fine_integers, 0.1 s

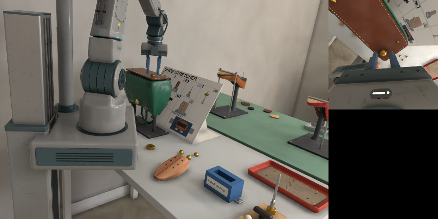R 253 359 298, 1 1 -100, 100 -9 1, 33. Base. Camera 104 -886 555, 16 93 -32, 99 -14 9
25332,35947,29792,23130,21238,147,3278,0,0,0

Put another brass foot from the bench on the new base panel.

26554,33993,32151,21168,23200,137,3578,6,8,-5
